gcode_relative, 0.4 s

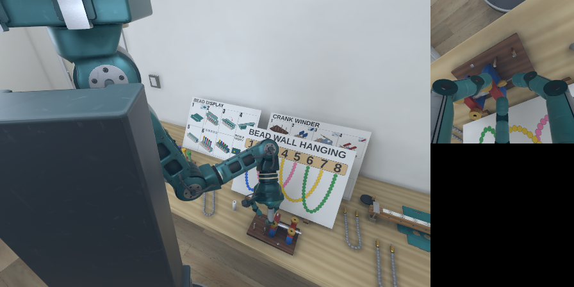R 139 -371 101, 1 -5 -100, 100 -6 1, 33, tips 0 -25 152, 21 12 153, -22 13 152. Base. Camera -343 -175 738, 83 -4 -56, -7 -100 -3

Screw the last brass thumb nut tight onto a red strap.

G91 G1 X64.9 Y72.4 Z-1.9 A1.5 B0.7 C21.0 S33.2
